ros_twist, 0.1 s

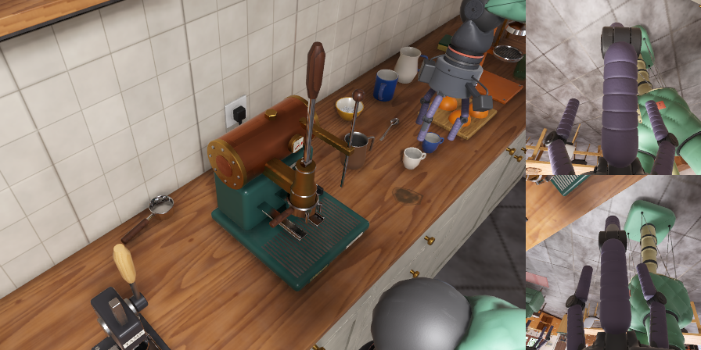R 360 -569 422, 15 16 -98, -68 -70 -22, 70. L 571 -16 435, 0 0 -100, 0 -100 0, 102. Camera 690 138 995, 1 -71 -71, -100 -2 0

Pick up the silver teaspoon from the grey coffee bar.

right_twist: {linear: {x: -0.066, y: -0.169, z: 0.025}, angular: {x: 0.13, y: -0.28, z: -1.02}}
right_gripper: {position: 0.065}
left_twist: {linear: {x: 0.000, y: 0.000, z: 0.000}, angular: {x: 0.00, y: 0.00, z: 0.00}}
left_gripper: {position: 0.102}
